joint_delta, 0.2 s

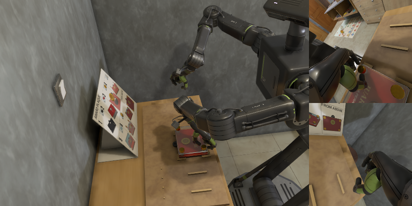R joints 112 54 -126 124 -122 87 -57, 442 -303 132, 1 0 -100, 64 -77 1, 21, tips 17 22 106, 17 72 108, 7 43 74, -10 41 65, -21 39 60. L joints 85 10 -107 81 -71 102 35, 384 70 48, 0 1 -100, 80 -59 0, 17, tips 17 -25 106, 17 -70 108, 6 -43 74, -10 -40 66, -22 -39 60. Torso joints 432. Base. Camera 550 970 992, 2 -80 -59, -99 6 -11

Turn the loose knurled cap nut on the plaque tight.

R498500498500497499502500t500500500i500500500m500500499r500500500l500500500 L477561536483574427690501t500500500i500500500m500499500r500500500l500500500 B500500500
